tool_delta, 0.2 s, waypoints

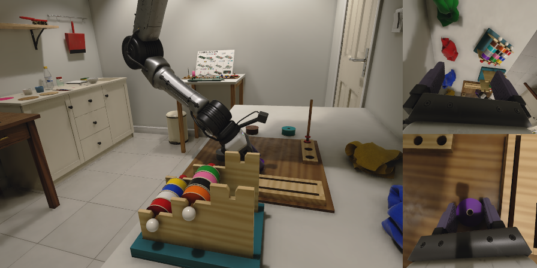R 134 323 627, 64 77 -4, -6 0 -100, 51. L 138 -46 4, 0 100 0, -95 0 32, 94. Base. Camera 356, -2 35 94, 100 6 0

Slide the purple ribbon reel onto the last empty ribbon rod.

R508499492500500501497 L500500500 B500499500
